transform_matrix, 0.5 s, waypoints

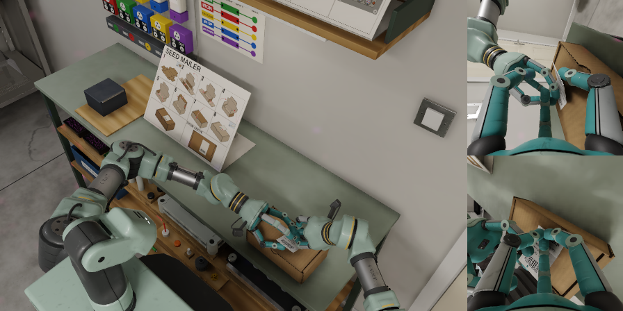R 561 -38 74, 13 63 -76, -16 -75 -64, 0, tips 0 -10 147, 6 1 146, -7 1 146. L 511 -30 102, 13 -97 -21, -65 8 -76, 40, tips 0 32 145, 23 -13 146, -23 -13 146. Base. Camera -74 -349 1106, 52 46 -72, 67 -75 0
right matrix: 0.979 -0.157 0.131 0.561 -0.205 -0.748 0.631 -0.038 -0.001 -0.645 -0.764 0.074; gripper: 0.000; thumb: 0.000 -0.010 0.147; index: 0.006 0.001 0.146; middle: -0.007 0.001 0.146
left matrix: -0.748 -0.650 0.133 0.511 -0.239 0.076 -0.968 -0.030 0.619 -0.756 -0.212 0.102; gripper: 0.040; thumb: 0.000 0.032 0.145; index: 0.023 -0.013 0.146; middle: -0.023 -0.013 0.146
base: 0.000 0.000 0.000

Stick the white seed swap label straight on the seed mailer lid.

right matrix: 0.979 -0.162 0.127 0.561 -0.205 -0.752 0.627 -0.038 -0.006 -0.640 -0.769 0.068; thumb: 0.000 -0.007 0.145; index: 0.003 0.004 0.145; middle: -0.002 0.002 0.144
left matrix: -0.751 -0.647 0.130 0.509 -0.232 0.075 -0.970 -0.029 0.618 -0.759 -0.207 0.099; gripper: 0.041; thumb: 0.000 0.031 0.146; index: 0.022 -0.013 0.147
